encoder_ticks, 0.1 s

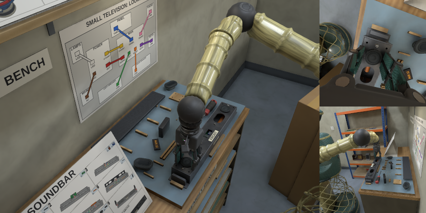R joints 111 27 68 109 104 73 8, 668 16 89, 0 0 -100, 93 -37 0, 53. Torso joints 570. Base. Camera 631 727 897, 15 -77 -62, -98 -18 -1
3308,2350,2819,3283,3236,2875,2138,53,570,0,0,2048

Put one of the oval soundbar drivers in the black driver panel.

3309,2351,2819,3284,3237,2875,2138,60,570,0,0,2048
